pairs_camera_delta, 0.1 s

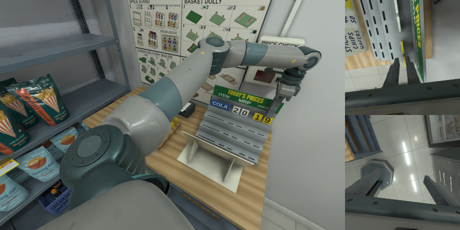R 550 346 38, 0 76 65, 54 55 -64, 128. L 468 -6 650, 1 75 66, 54 -55 63, 18. Base. Head 57 41. Camera 640, 0 -76 -65

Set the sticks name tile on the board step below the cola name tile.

R: position x=-1 y=+0 z=-1 rotation rx=+0.0 ry=+0.1 rz=-0.1 | L: position x=-60 y=-17 z=-7 rotation rx=-0.1 ry=+0.0 rz=+0.0 | base forward=+0 left=+0 turn_left=+0.0
